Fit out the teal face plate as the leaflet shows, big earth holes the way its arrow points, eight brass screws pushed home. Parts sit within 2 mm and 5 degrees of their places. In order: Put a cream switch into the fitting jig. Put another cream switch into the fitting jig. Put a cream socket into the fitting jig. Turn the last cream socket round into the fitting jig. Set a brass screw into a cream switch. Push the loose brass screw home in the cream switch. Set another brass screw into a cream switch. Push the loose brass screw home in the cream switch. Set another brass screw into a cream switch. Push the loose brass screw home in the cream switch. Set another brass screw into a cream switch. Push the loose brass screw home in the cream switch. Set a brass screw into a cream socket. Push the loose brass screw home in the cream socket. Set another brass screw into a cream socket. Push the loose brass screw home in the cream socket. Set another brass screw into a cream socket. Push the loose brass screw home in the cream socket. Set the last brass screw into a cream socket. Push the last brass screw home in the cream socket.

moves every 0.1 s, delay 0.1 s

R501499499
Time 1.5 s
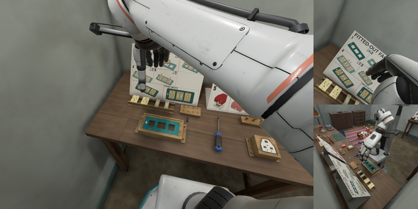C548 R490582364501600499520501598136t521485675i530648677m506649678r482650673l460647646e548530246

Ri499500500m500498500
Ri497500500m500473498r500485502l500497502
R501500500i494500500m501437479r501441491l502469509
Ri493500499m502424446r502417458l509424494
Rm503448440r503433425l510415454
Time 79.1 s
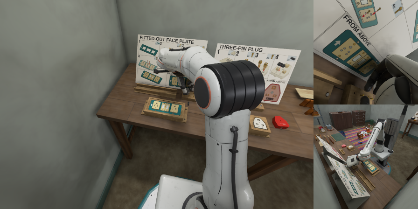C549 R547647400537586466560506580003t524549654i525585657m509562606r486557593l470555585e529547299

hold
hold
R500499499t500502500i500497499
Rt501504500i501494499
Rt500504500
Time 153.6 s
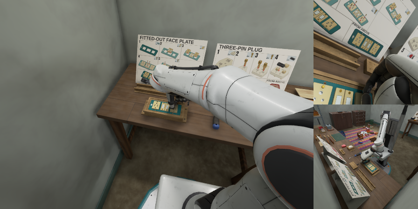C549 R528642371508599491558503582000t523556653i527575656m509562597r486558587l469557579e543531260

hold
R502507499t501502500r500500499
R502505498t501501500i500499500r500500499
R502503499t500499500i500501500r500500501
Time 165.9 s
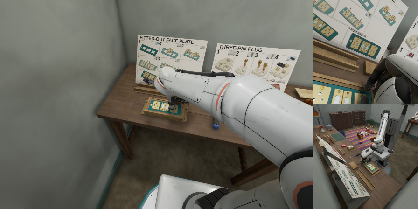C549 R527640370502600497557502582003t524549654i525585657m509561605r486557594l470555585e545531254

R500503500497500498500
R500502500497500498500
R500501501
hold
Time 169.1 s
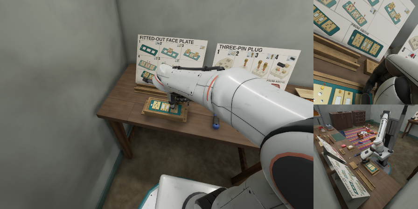C549 R528641371505600492557504582000t524555654i527574656m510562597r486558586l469557578e543531257

hold
R501499499
R501498499
R500498500
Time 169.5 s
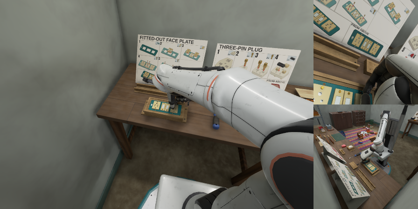C549 R528641371505600492557504582000t524555654i527574656m510562597r486558586l469557578e543531257

hold
hold
R500500500
R500501500
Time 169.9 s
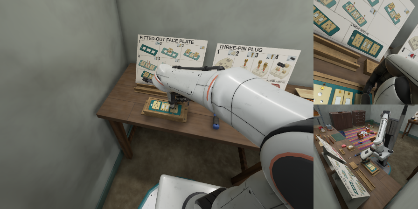C549 R528641371505600492557504582000t524555654i527574656m510562597r486558586l469557578e543531258

R500502499
hold
hold
hold
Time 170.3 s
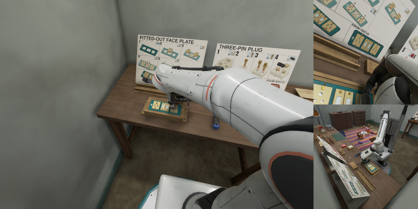C549 R528641371505600493557503582000t524555654i527574656m510562597r486558586l469557578e543531258

hold
hold
hold
hold
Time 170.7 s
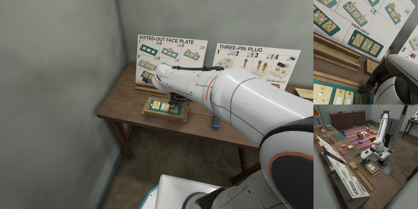C549 R528641371505600492557503582000t524555654i527574656m510562597r486558586l469557578e543531258

hold
hold
R501499500
R501497500
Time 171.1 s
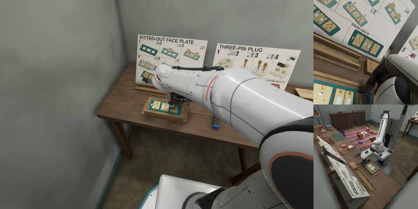C549 R528641371505600492557504582000t524555654i527574656m510562597r486558586l469557578e543531258

R501497499
hold
R501500499
R501501499
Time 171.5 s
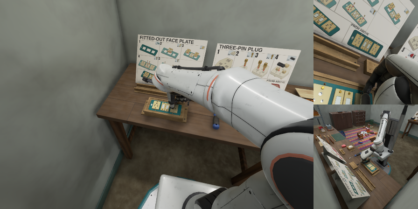C549 R528641371505600492557504582000t524555654i527574656m510562597r486558586l469557578e543531257

R501502499
hold
hold
R502501499
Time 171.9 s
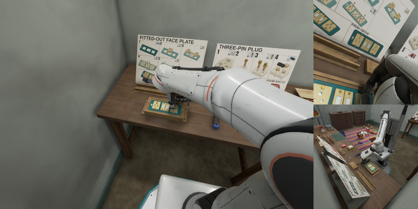C549 R528641371505600492557503582000t524555654i527574656m510562597r486558586l469557578e543531257

hold
R502501499
R503501499
R503502499
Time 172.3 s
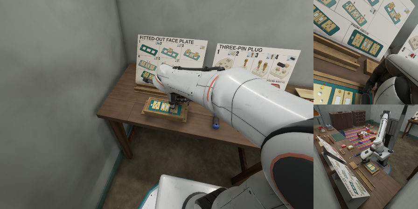C549 R529641371505600492557503582000t524555654i527574656m510562597r486558586l469557578e544531257

hold
R501502499
R500503498
hold
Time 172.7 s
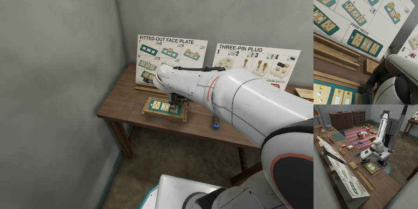C549 R529642370505600493557503582000t524555654i527574656m510562597r486558586l469557578e544531257

R500503500
R500504501
R501504501
hold
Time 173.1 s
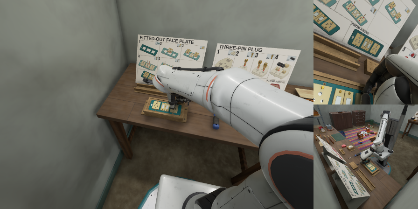C549 R529642371505600493557503582000t524555654i527574656m510562597r486558586l469557578e543531258

R501503498
hold
hold
hold
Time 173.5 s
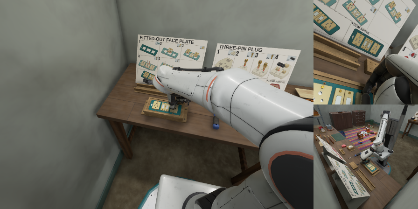C549 R529642371505600493557503582000t524555654i527574656m510562597r486558586l469557578e543531258

hold
R501500499i500499500
Rt500500499i500499500
R501499500t500499500i500501500
R501498500t500498500i500502500
R501495500t500497500i500504500
